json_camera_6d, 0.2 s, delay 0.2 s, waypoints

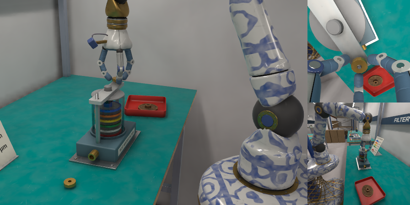R -113 -78 935, -4 93 36, -28 -36 89, 36, tips 0 -26 146, 22 13 146, -22 13 146. Base. Camera 475, 5 -93 -36
{"arm": {"position": [-0.113, -0.078, 0.935], "rotation": [-0.959, 0.066, -0.276, -0.281, -0.361, 0.889], "gripper": 0.036, "thumb": [0.000, -0.026, 0.146], "index": [0.022, 0.013, 0.146], "middle": [-0.022, 0.013, 0.146]}, "base": [0.000, 0.000, 0.000]}

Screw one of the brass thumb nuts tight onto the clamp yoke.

{"arm": {"position": [-0.113, -0.078, 0.935], "rotation": [-0.305, 0.332, -0.893, -0.951, -0.146, 0.271], "gripper": 0.038, "thumb": [0.000, -0.026, 0.146], "index": [0.023, 0.013, 0.146], "middle": [-0.023, 0.013, 0.146]}, "base": [-0.001, 0.000, 0.000]}
